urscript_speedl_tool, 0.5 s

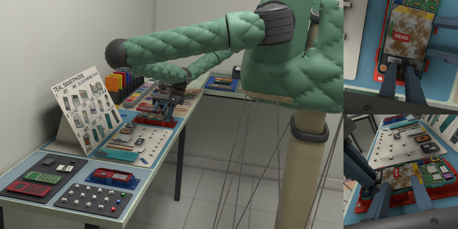R -20 677 1961, -21 33 -92, -98 0 22, 35. L 32 677 1904, -24 97 6, 24 0 97, 15. Base. Camera 723, 2 33 94, 100 -7 0

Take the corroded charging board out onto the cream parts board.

speedl(in_tool([0.000, 0.000, 0.000, 0.00, 0.00, 0.00]), a=5) # right
rq_move(174) # right
speedl(in_tool([0.001, -0.001, -0.001, 0.00, 0.00, 0.00]), a=5) # left
rq_move(243) # left
set_base([0.000, 0.000, 0.000])
